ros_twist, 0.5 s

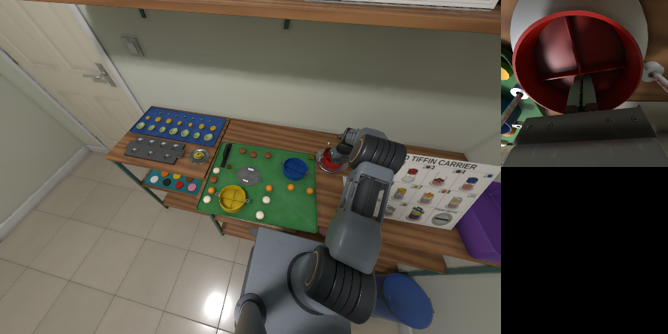R 625 -118 28, 0 -1 -100, 27 -96 1, 2. Base. Head 14 55. Camera 10 184 744, 55 14 -82, 25 -97 0

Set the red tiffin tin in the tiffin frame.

twist: {linear: {x: -0.013, y: 0.006, z: 0.000}, angular: {x: 0.00, y: 0.00, z: -0.20}}
gripper: {position: 0.000}
cmd_vel: {linear: {x: 0.000, y: 0.000}, angular: {z: 0.000}}
head: {pan: 0.00, tilt: 0.00}
